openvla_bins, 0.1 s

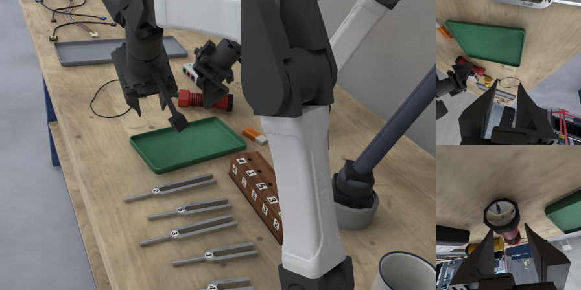R -23 -111 1152, -65 64 41, 0 54 -84, 62. L -123 -67 877, -15 35 92, -93 27 -25, 41. Camera 567, 10 -83 -55

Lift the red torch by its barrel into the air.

127 130 129 128 128 128 211 128 128 128 128 128 128 139
